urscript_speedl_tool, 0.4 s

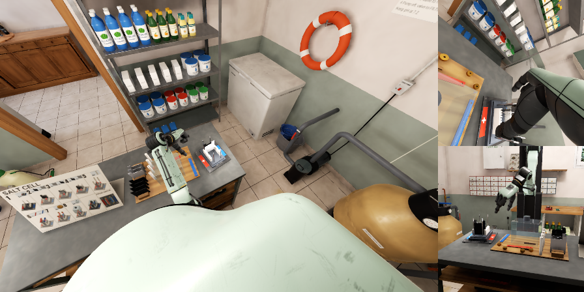R -206 727 518, 41 91 4, -8 -1 100, 65, tips 20 -1 149, 20 113 149, 8 53 89, -13 48 80. Base. Camera 940, 0 82 58, 100 0 0

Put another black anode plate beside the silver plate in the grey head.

speedl(in_tool([0.116, -0.058, -0.048, -0.28, 0.00, -0.65]), a=5)
rq_move(112)
set_thumb([0.000, 0.000, 0.000])
set_index([0.000, 0.000, 0.000])
set_middle([0.000, 0.000, 0.000])
set_ring([0.000, 0.000, 0.000])
set_base([0.000, 0.000, 0.000])
